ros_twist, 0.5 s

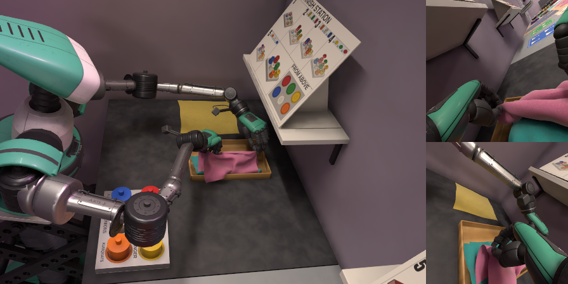R 548 124 863, 15 21 -97, 55 79 26, 0, tips 18 47 121, 22 59 126, 4 56 125, -13 54 123, -28 54 110. L 738 132 865, 24 -32 -92, -53 75 -40, 0, tips 16 -45 122, 21 -58 126, 3 -57 125, -13 -51 122, -28 -53 109. Base. Camera 389 -815 1694, 15 76 -64, 99 -11 10

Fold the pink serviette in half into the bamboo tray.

right_twist: {linear: {x: -0.001, y: 0.053, z: -0.021}, angular: {x: -0.04, y: 0.03, z: 0.01}}
right_gripper: {position: 0.000}
right_thumb: {thumb_x: 0.000, thumb_y: 0.000, thumb_z: 0.000}
right_index: {index_x: 0.000, index_y: 0.000, index_z: 0.000}
right_middle: {middle_x: 0.000, middle_y: 0.000, middle_z: 0.000}
right_ring: {ring_x: 0.000, ring_y: 0.000, ring_z: 0.000}
right_little: {little_x: 0.000, little_y: 0.000, little_z: 0.000}
left_twist: {linear: {x: 0.000, y: 0.052, z: -0.023}, angular: {x: 0.07, y: 0.05, z: 0.01}}
left_gripper: {position: 0.000}
left_thumb: {thumb_x: 0.000, thumb_y: 0.000, thumb_z: 0.000}
left_index: {index_x: 0.000, index_y: 0.000, index_z: 0.000}
left_middle: {middle_x: 0.000, middle_y: 0.000, middle_z: 0.000}
left_ring: {ring_x: 0.000, ring_y: 0.000, ring_z: 0.000}
left_little: {little_x: 0.000, little_y: 0.000, little_z: 0.000}
cmd_vel: {linear: {x: 0.000, y: 0.000}, angular: {z: 0.000}}
